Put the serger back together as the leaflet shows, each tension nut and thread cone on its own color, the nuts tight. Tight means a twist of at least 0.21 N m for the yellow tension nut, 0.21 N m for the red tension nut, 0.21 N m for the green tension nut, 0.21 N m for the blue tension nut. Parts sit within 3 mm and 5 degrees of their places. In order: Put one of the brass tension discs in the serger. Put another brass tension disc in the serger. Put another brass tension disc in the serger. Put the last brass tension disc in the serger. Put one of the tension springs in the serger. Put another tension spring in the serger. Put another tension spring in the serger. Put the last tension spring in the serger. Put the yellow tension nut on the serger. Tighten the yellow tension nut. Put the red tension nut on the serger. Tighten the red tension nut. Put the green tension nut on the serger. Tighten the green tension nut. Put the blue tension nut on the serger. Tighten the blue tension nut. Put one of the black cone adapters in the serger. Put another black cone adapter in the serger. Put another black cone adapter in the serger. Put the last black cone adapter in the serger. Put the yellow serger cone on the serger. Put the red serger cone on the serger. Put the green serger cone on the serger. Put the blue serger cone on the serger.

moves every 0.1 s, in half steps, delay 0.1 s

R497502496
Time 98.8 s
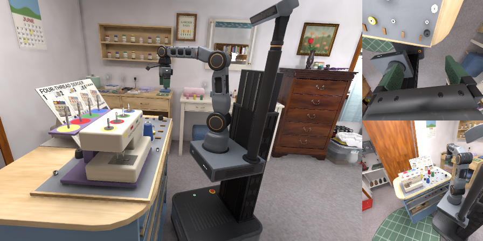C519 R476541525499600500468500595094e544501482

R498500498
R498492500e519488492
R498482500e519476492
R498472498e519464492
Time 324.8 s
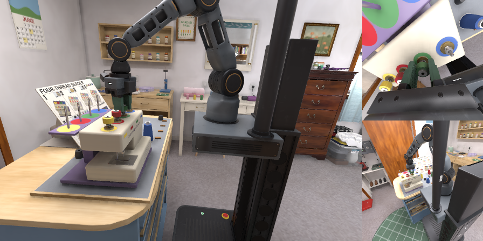C519 R450545401500600500561500579027e515451420

R499506496500612500500
R499506496502614500500
R499506494502614500500
R499506494500614500500
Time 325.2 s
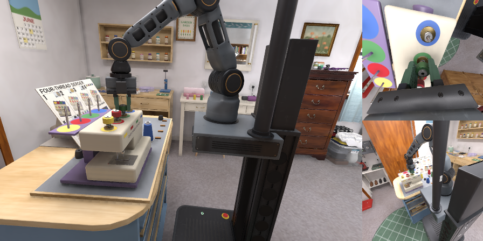C519 R450545401500600500599500510027e515451420

R499506494500614500500
R499506494500614500500
R499506494500608500510
R499506494502574500500
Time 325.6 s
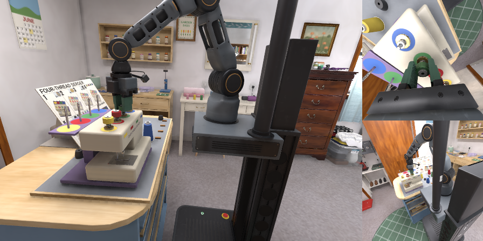C519 R450545401500600500582500442027e515451420

R497506494502534500500
R497504494500510500500
hold
hold
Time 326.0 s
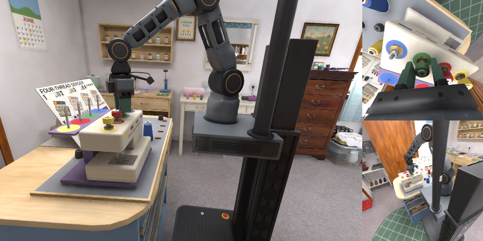C519 R450546400500600500557500418037e515451420

hold
hold
hold
R500504498500454500500
R497504496500408500500
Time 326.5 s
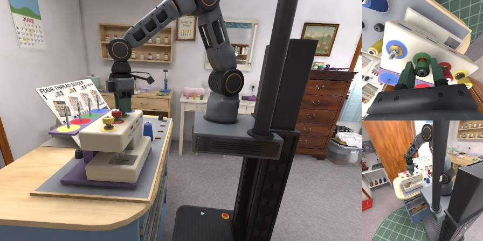C519 R450546401500600500560500420037e515451420

R497502496500388500500
R497502496500388500500
R500502498500386498500
R498502498502386498500
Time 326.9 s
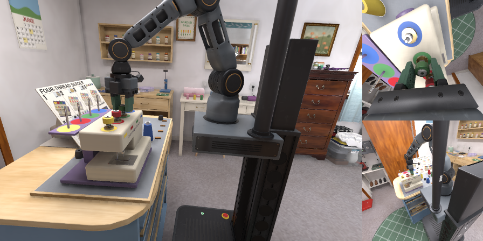C519 R450546400500600500599500487037e515451420

R498502498500386500500
R497502496500386500500
R499502496500386500500
R497504496500386500500
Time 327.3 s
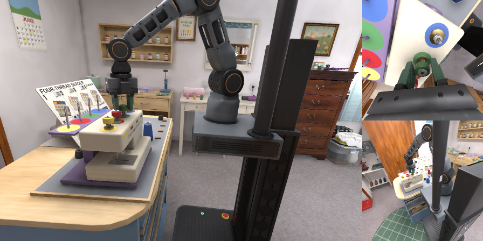C519 R450546401500600500569500572037e515451420

R497504496500386500500
R498502498500386498500
R500502498500386498500
R497502496500386500500
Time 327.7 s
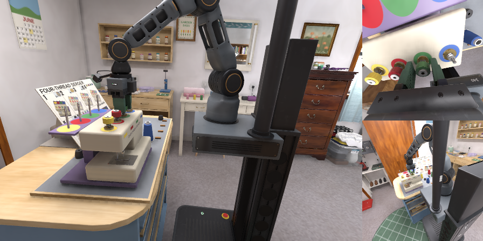C519 R450546401500600500493500600037e515451420

R497502496500386500500
R497502496500388500500
R498504498500388500500
R498502498500386500500
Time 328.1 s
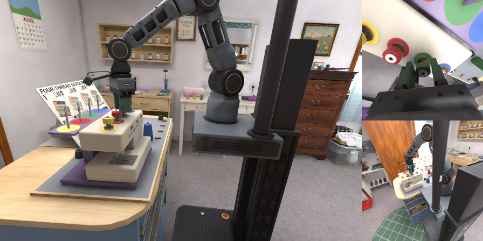C519 R450546400500600500429500570037e515451420

R499502496500386500500
R499502496500386500500
R497502496500386500500
R498502498500386500500
